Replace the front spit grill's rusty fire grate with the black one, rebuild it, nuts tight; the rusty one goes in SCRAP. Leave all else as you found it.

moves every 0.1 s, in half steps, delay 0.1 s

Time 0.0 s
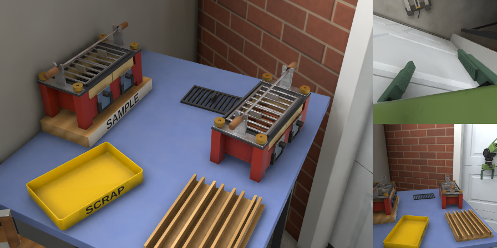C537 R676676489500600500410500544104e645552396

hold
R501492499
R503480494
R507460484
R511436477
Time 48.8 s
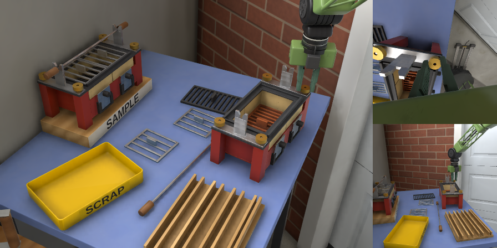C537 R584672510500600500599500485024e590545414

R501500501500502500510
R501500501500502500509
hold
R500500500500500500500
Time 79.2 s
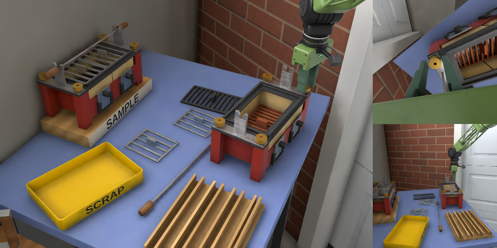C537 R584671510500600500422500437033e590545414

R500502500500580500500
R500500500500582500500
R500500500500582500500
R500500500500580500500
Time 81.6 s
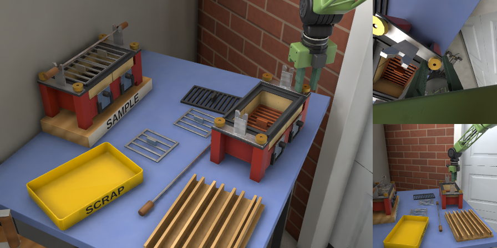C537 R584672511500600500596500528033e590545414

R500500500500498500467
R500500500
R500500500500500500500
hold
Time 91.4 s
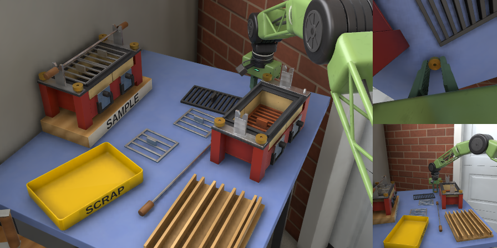C537 R559703546500600500424501565027e575592442

hold
hold
hold
R500488500
R500472500
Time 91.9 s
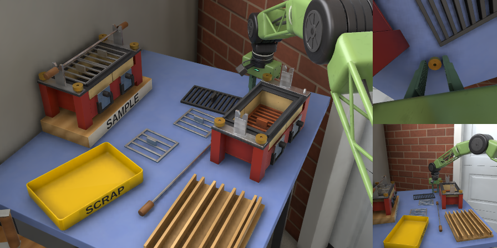C537 R559703546500600500424501565035e575592442

R499444499501506499500
R500424497500510500500
R500406494500514500500
R501402493500520500503
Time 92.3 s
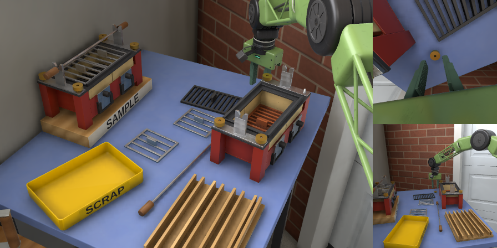C537 R559689546500600500428500569035e575586440

R500406489500534500500
R501418484500550500500
R501442479500562500500
R501464476500570500500
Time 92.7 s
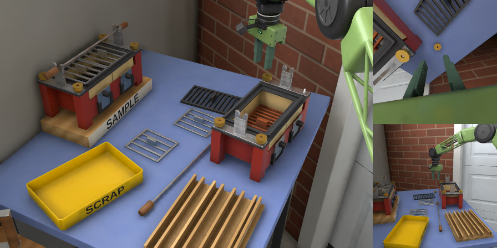C537 R559670543500600500452500588038e576575434

R502476477500572500500
R502482477500574500500
R502488477500574500500
R502490474500572500500
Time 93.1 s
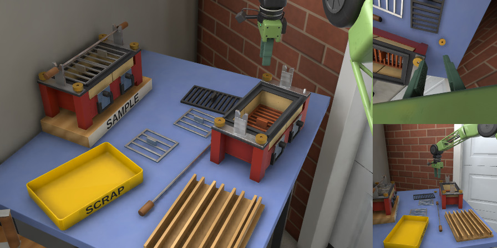C537 R559664537500600500507500600038e576567429

R502492474500572500500
R501492476500574500500
R502496477500574500500
R502496477500572500500
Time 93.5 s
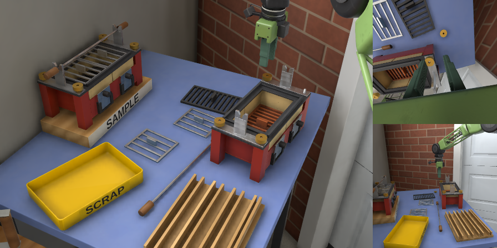C537 R560663532500600500559500581038e577561425

R502494477500568500500
R499496480500560500500
R501500484500542500500
R501498490500526500500
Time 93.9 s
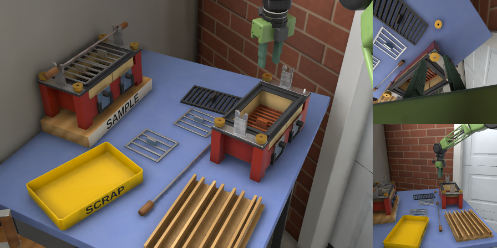C537 R560662528500600500588500548038e577556422

R501498496500512500500
hold
hold
R499498501500500500500
hold
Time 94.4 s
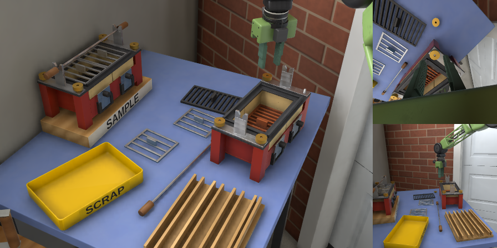C537 R560662527500600500593500537038e577555421

R500500500
hold
hold
R500510500500500500497
R500524500500500500496
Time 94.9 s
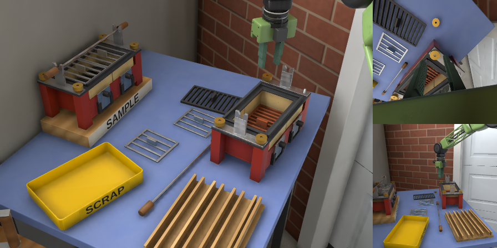C537 R560662527500600500593500537038e577555421

R500538500
R500544500
R500538500
R500526500
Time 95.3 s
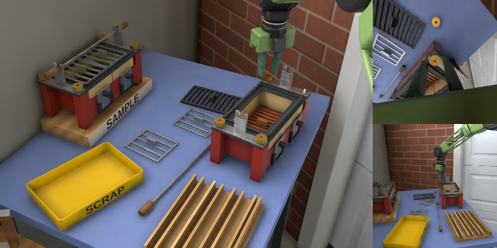C537 R560669527500600500593500537034e577558423

R500512500
hold
hold
R500500500500500500466
hold
